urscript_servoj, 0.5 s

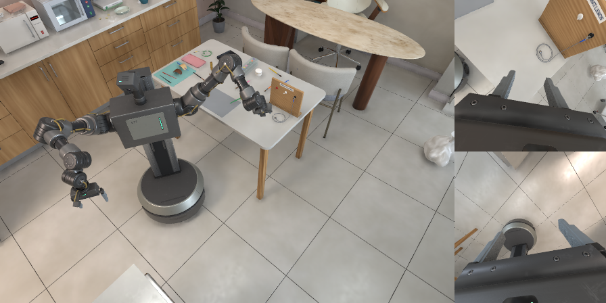R joints 138 25 -135 85 -74 44 138, 560 -310 237, 0 0 -100, 0 -100 0, 110. L joints -8 140 -28 107 -76 24 78, 205 700 205, -45 35 -82, 36 91 20, 60. Torso joints 570. Base. Camera 1423 152 1449, -62 15 -77, 28 96 -4
servoj([2.4112, 0.4290, -2.3642, 1.4752, -1.2985, 0.7741, 2.4155]) # right
rq_move(0) # right
servoj([-0.1453, 2.4496, -0.4861, 1.8622, -1.3285, 0.4145, 1.3598]) # left
rq_move(116) # left
set_torso([0.570])
set_base([0.000, 0.000, 0.0000])

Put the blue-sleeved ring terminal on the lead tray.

servoj([2.4107, 0.4276, -2.3657, 1.4723, -1.2990, 0.7758, 2.4131]) # right
servoj([-0.4430, 2.3674, -0.6296, 1.7092, -1.2198, 0.1062, 1.1904]) # left
rq_move(174) # left
set_base([0.000, 0.000, -0.0001])
